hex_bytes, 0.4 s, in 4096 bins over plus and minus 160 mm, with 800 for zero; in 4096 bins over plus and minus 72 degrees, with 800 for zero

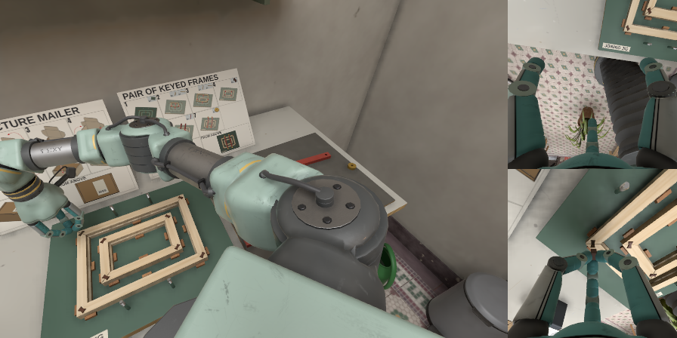R -469 533 330, 1 100 4, 70 2 -71, 2, tips 0 -8 146, 10 7 147, -6 3 146. L -415 340 13, 0 100 0, 42 0 91, 142, tips 0 82 147, 71 -41 147, -71 -41 147. Base. Head -65 44. Camera 619, 0 70 72, 100 0 0

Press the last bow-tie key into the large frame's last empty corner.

80B7FB825800800800FFF800800800800800800800800800800800800800800800000800800800800800800800800800800800800800800
